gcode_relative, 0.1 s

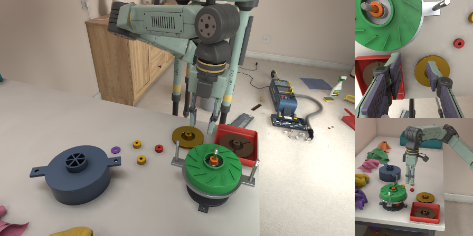R 654 110 148, 1 0 -100, -3 -100 0, 38. Base. Camera 1104 176 489, -77 -23 -59, -32 95 4

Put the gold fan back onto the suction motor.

G91 G1 X-18.1 Y-11.1 Z-18.0
